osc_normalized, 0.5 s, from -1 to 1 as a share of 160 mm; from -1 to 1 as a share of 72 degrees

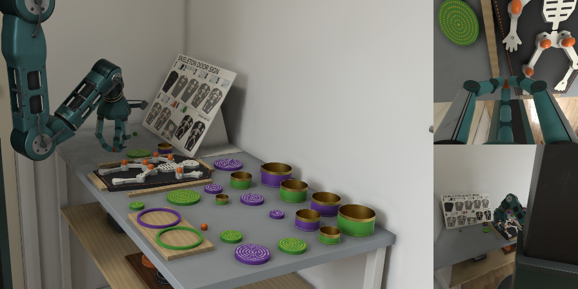R 218 240 67, 0 1 -100, 2 -100 -1, 10, tips 0 -12 151, 11 7 151, -12 7 151. Base. Camera 658 -1321 593, -9 95 -30, 99 10 4

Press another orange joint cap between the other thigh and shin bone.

[0.478, -0.537, -0.004, 0.000, 0.000, -0.166, 1.00, 0.000, 0.000, 0.000, 0.000, 0.000, 0.000, 0.000, 0.000, 0.000, 0.000, 0.000, 0.000]
